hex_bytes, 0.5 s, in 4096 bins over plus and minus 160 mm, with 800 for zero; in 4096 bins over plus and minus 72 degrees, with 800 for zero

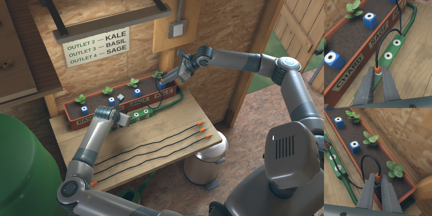R 89 1182 1086, -61 78 15, 23 0 97, 15. L -85 1254 911, 25 79 56, 92 0 -40, 17. Base. Camera 1314, 5 79 61, 100 -7 0

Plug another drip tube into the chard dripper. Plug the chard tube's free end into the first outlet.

76878E4F67F0732796C237707F14B280B73E86EC35800800800
